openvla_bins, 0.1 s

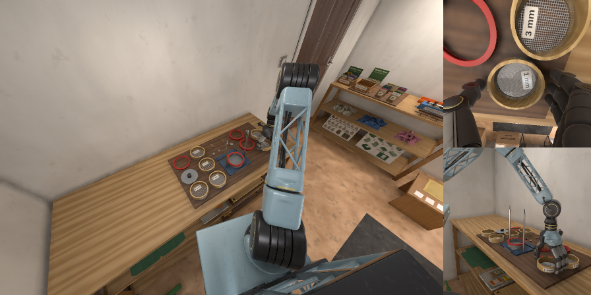R 341 -33 1156, 0 67 74, 78 -47 42, 127, tips 0 -77 176, 30 74 178, 0 73 178, -30 74 178. Head -17 48. Camera 884, 0 -67 -74

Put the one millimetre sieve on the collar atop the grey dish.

128 128 128 128 128 128 204 128 128 128 128 128 128 128 128 128 128 128 128 128 128
